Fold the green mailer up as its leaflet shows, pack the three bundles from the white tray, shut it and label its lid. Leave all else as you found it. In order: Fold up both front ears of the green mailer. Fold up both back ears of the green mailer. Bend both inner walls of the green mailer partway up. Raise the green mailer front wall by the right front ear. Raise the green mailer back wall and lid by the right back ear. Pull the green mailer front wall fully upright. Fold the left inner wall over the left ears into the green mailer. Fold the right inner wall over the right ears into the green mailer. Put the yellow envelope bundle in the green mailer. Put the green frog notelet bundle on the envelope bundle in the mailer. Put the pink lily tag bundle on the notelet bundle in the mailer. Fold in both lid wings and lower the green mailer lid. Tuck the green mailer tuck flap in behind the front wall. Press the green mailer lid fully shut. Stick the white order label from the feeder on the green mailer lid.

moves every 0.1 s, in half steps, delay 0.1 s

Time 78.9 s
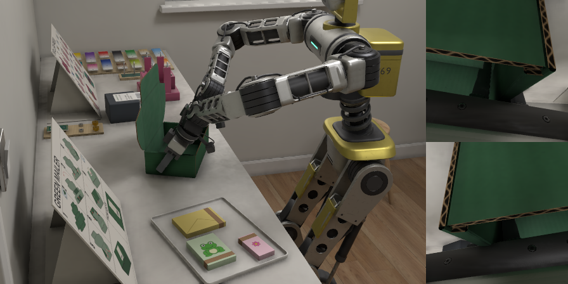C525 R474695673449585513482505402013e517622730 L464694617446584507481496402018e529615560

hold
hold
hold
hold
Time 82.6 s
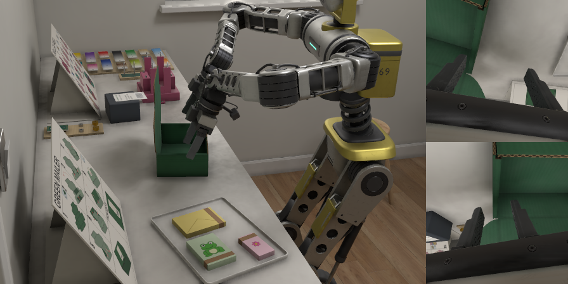C525 R481671671451587491533509406044e522605745 L486671599462592494519501402099e541603542

R497460507504466495500 L518488395507482478500
R496458508504466495500 L518488395505482479500
R495458511505468494500 L517492398505480479500
R495456513505468494500 L516500399507480478500
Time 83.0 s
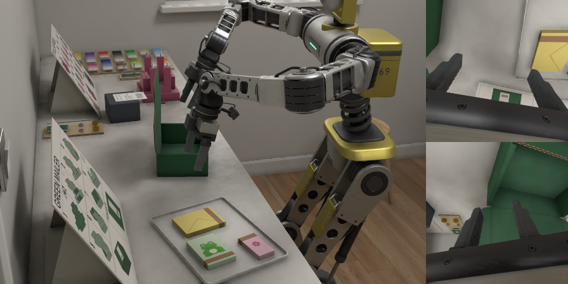C525 R480663673457589482554509416044e525601749 L490668580476597494531502405099e551602534

R495454513505466494500 L517518401507480478500
R495454511507466495500 L518536405505482479500e528512484
R494456512507466495500 L518550410505482479500e518512490
R494458512505466494500 L515550417506484481500e511514495
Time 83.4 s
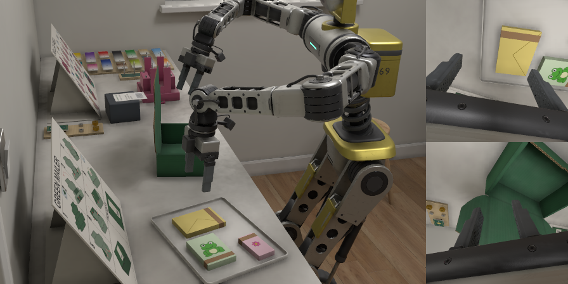C525 R479652675466591477573510433044e529596753 L494673558493600497544501410099e560604528

R491464511504464495500 L509532450504490488500
R487468509504464495500 L503510483
R478474510505466494500
R468478507507466495500e485486479
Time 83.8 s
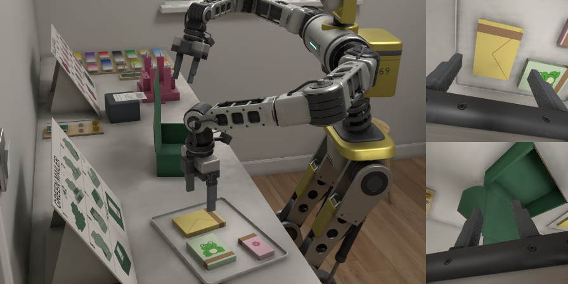C525 R476644678478593472590508458044e529594752 L495679549501600500550499413099e561606527

R463486503507466495500e479492473 L498500501
R459492504507466495500e472502466
R456498506505466494500e471504462
R453498506504466495500e469502456
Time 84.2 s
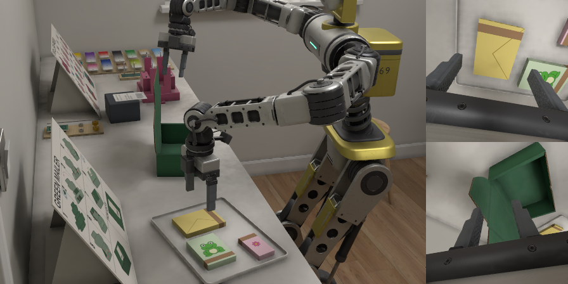C525 R467642679490595472598505483044e524593745 L495679549501600500550499413099e561606527

R453498503505466497500
R458498502505468497500
R475500503503480498500
R491498501
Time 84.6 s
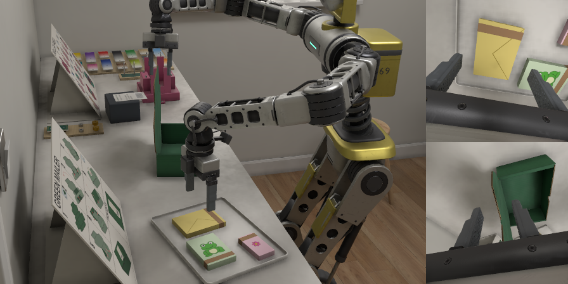C525 R458641680499596473600502505044e518594736 L495679549501600500550499413099e561606527

hold
hold
hold
hold
hold
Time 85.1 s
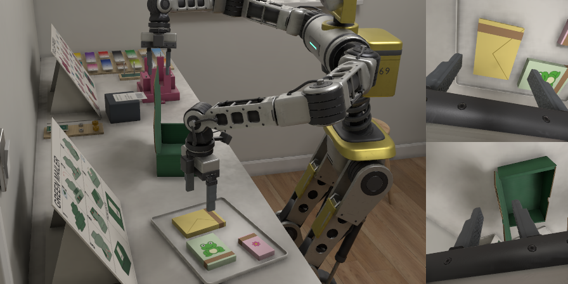C525 R458641680499596473600503505044e518594735 L495679549501600500550499413099e561606527

L502500499
hold
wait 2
L497542502501500502503
L494580502
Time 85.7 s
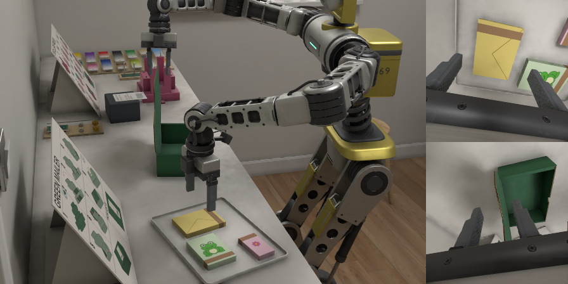C525 R458641680499596473600503505044e518594736 L495679549501600500550499413099e561606527

L497584499500502500500
L500562500
L500532500
L500510500
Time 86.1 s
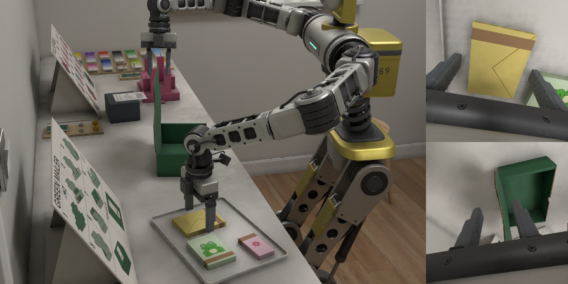C525 R458641680499596473600503505044e518594736 L495696549500600500549500413102e558613529

hold
L500498500500500500492
hold
hold
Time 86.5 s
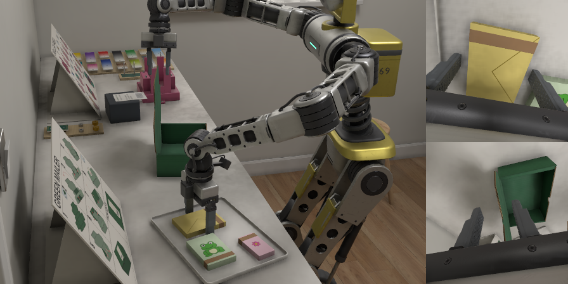C525 R458641680499596473600503505044e518594736 L495696549500600500549500413094e558613529

L500500500500500500492
hold
L500500500500500500492
hold
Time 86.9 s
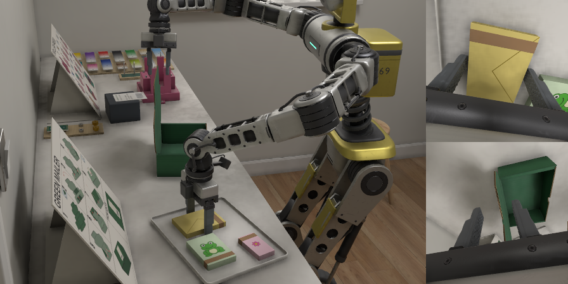C525 R458641680499596473600503505044e518594736 L495696549500600500549500413080e558613529

L500500500500500500492
hold
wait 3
L499494503
L500456510500504500500
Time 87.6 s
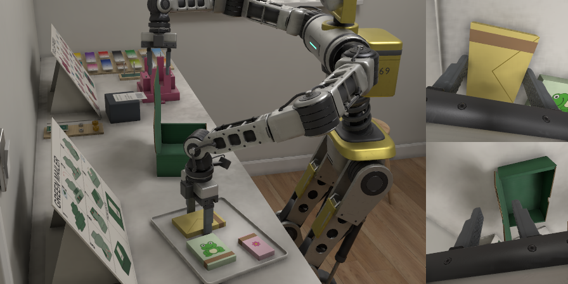C525 R458641680499596473600503505044e518594736 L495696549500600500549500413080e558612529

L498418521500510500500e507464493
L498420550500514500500e496464501
L497440580500516500500e477478513
L495458598500516500500e466486521
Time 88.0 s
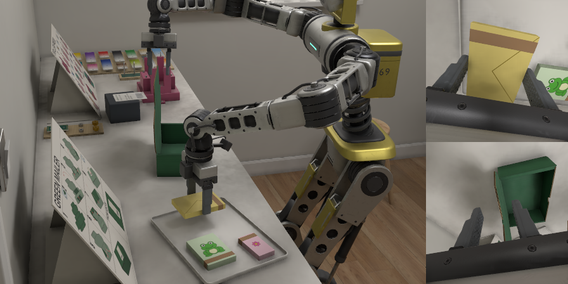C525 R458641680499596473600503505044e518594735 L494683555500600500543500410080e558607529

L497470604500514500500e459488528
L495474605500512500500e453488535
L494476604500512500500e447488543
L490482606502514499500e445492550
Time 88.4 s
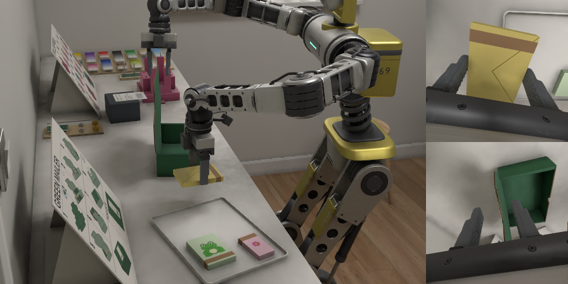C525 R458641680499596473600503505044e518594736 L493675580499600499532500405080e546603537

L488488606502514499500e443492559
L482492605500512500500
L479496604501512502500
L478500605501514502500
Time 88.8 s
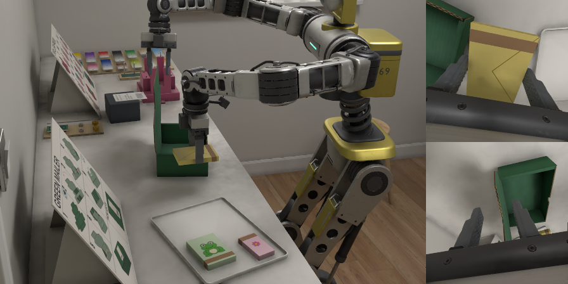C525 R458641680499596473600503505044e518594735 L490672601500600499524499403080e537602548

L477502604500514500500
L478502605500514500500e457506590
L478502605501512502500e464506593
L475502605501512502500e472504597
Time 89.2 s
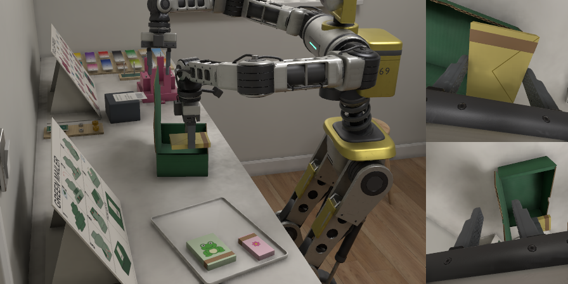C525 R458641680499596473600503505044e518594736 L485673624500600499513499401080e526604566

R500502500 L478502598501512502500
L486500561501508502500
hold
hold
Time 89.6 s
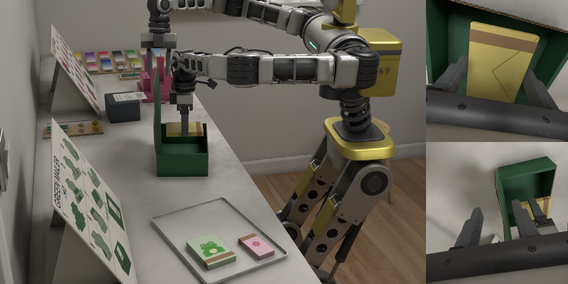C525 R458641680499596473600503505044e518594736 L481673644499600500505500400080e521606585

hold
hold
hold
L497540499499500498490
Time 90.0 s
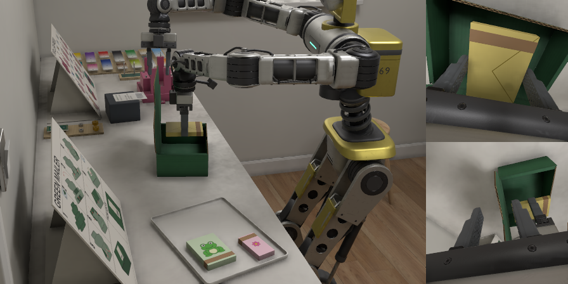C525 R458641680499596473600503505044e518594736 L481673643499600500505500400080e521606584

L494578499
L494588499
L494576499
L497560499
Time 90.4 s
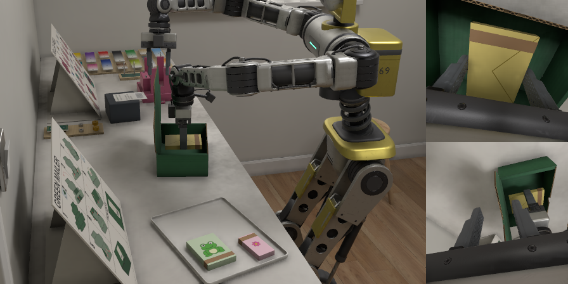C525 R458641680499596473600503505044e518594736 L480688643500600500505500400080e522616588

L497544499
L500524500
L502508499500500500510
hold
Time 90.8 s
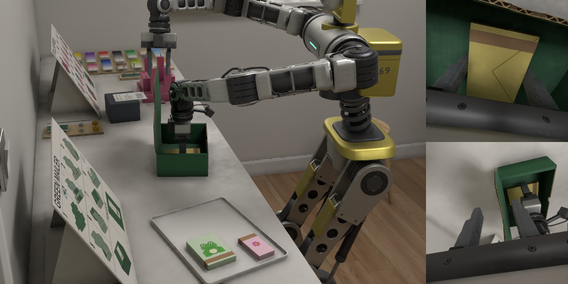C525 R458641680499596473600503505044e518594736 L479696643500600500505500400080e522620589

hold
hold
L500492500
L498454501
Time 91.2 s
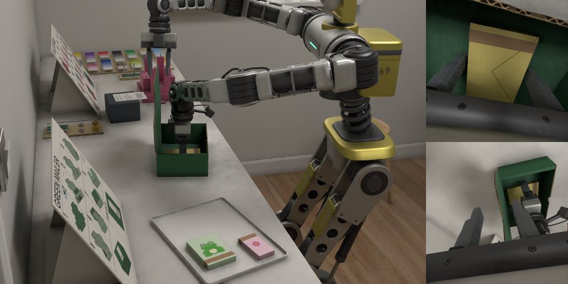C525 R458641680499596473600503505044e518594736 L479696643500600500505500400090e522620589

L499416498
L504400488e495440472
L511408470500502500493e499442457
Re502500499 L521436446499512498500e511458434
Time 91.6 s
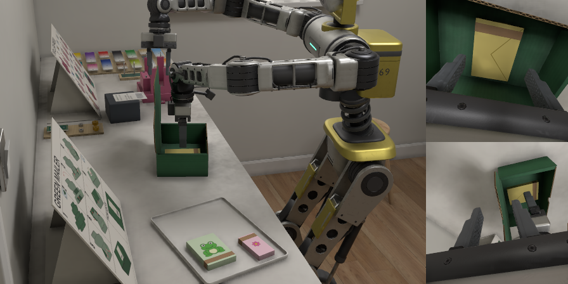C525 R458641680499596473600503505044e518595735 L480677640500600500505500400083e522608582

L530464424499524498500e518474420
L534486409500528500500e527488406
L534492404502526499500e536488405
L537498402501526497500
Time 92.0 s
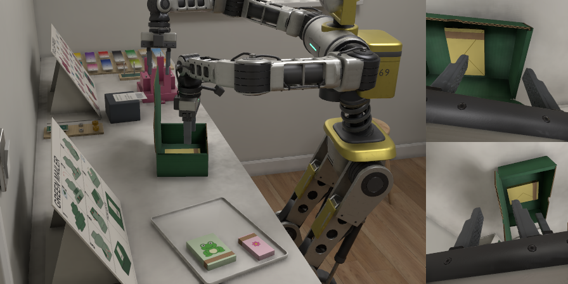C525 R458641680499596473600503505044e518594735 L486671624499600500488500401083e526604568

L538498403499526498500
L535496403498524501500
L534498401500524500500
L529500400499524498500e562496431
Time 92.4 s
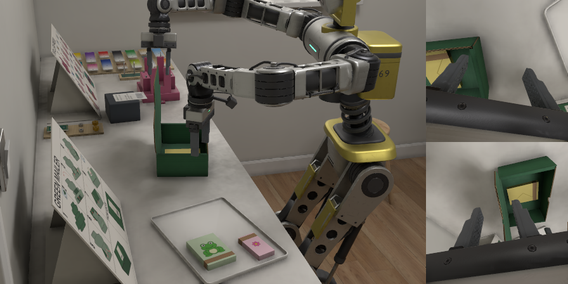C525 R458641680499596473600503505044e518595735 L495671602499600500469500405083e537604548

L524502401499524498500e561494441
L516506399499526498500
L510510398499526498500
L506512396500526500500
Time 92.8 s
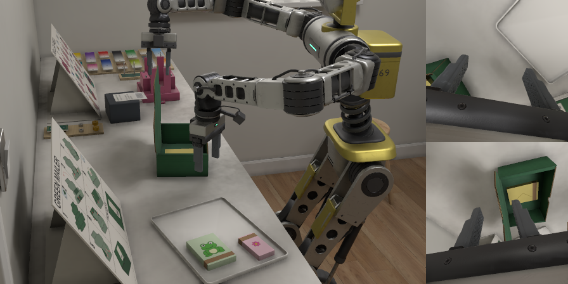C525 R458641680499596473600503505044e518594735 L499671580500600500452500413083e551603534

L505512397500526500500
L505512397498526501500
L505512397497524499500
L505512397499524498500e537502484
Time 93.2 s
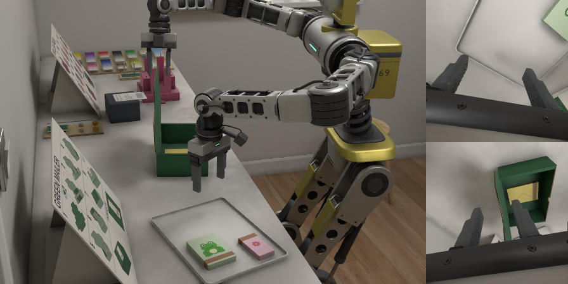C525 R458641680499596473600503505044e518594735 L501674554500600500434500425083e566607525

L505512397500526500500e534500486
L505512397500526500500e531502488
L505512397498526501500
L505512397498526501500
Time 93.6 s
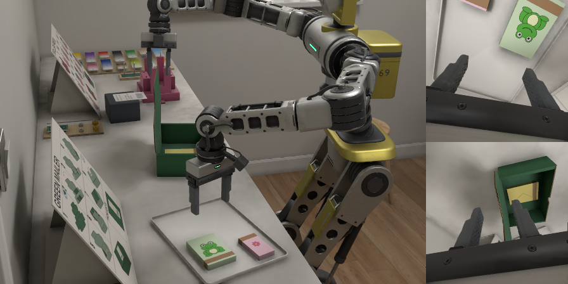C525 R458641680499596473600503505044e518594735 L502677534500600500422500437083e571607523

L505512405500524500500
L502508443500514500500
L499502481
hold
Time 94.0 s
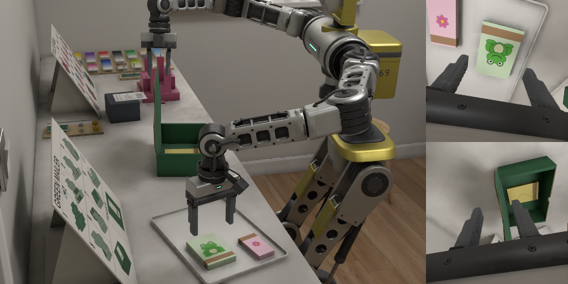C525 R458641680499596473600503505044e518594735 L503679518500600500415500448083e573608522

hold
hold
hold
L498532501500504500500
L498562501
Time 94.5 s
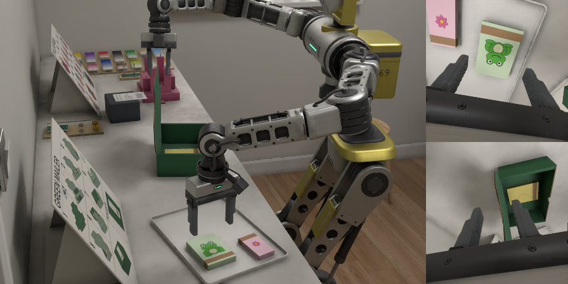C525 R458641680499596473600503505044e518594735 L503679518500600500415500448083e573608522

L498564501500502500500
L498550501500502500500
L500542500
L500536500e486506505
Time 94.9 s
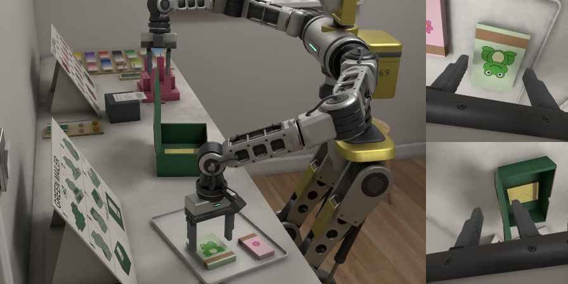C525 R458641680499596473600503505044e518594735 L502691518500600500413500450083e570612523

L500522500
hold
hold
L500500500500500500492
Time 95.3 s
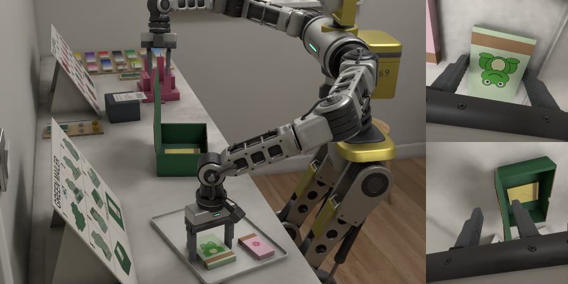C525 R458641680499596473600503505044e518595735 L502696518500600500413500450083e568613524

L500500500
hold
L500500500500500500492
hold
